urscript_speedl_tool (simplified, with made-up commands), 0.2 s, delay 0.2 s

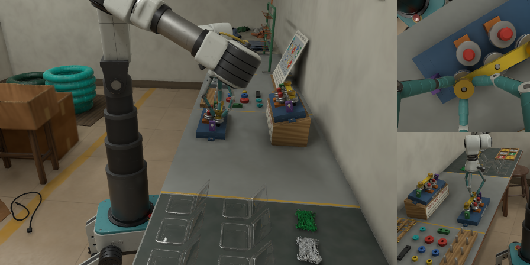R 77 462 1167, 1 100 0, 92 -1 39, 30, tips 0 -22 198, 18 11 199, -19 11 199. Base. Camera 544, 0 42 91, 100 0 0

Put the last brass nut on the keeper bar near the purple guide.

speedl(in_tool([0.001, 0.000, 0.000, -0.03, 0.02, -2.14]), a=5)
rq_move(213)
set_thumb([0.000, 0.000, 0.000])
set_index([0.000, 0.000, 0.000])
set_middle([0.000, 0.000, 0.000])
set_base([0.000, 0.000, 0.00])
